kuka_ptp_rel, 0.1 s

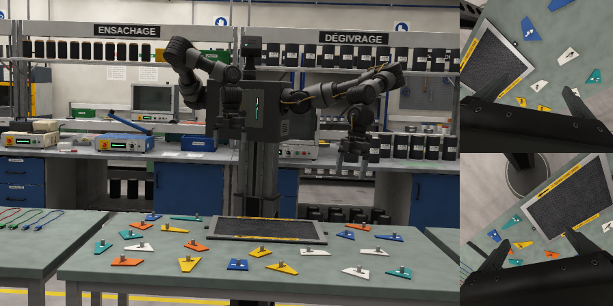R joints 121 -8 -99 123 -61 19 -137, 315 34 329, 0 0 -100, 0 100 0, 110. L joints -1 109 -12 120 -64 14 87, 336 533 274, 5 -11 -99, 57 82 -7, 110. Torso joints 891. Base. Camera 2170 873 581, -90 -41 -14, -42 91 4

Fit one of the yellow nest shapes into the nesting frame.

R: PTP_REL {A1 -0.05, A2 -0.05, A3 -0.04, A4 0.01, A5 0.01, A6 -0.08, A7 0.03}
L: PTP_REL {A1 3.65, A2 -1.33, A3 -3.53, A4 0.50, A5 0.01, A6 0.03, A7 -5.13}
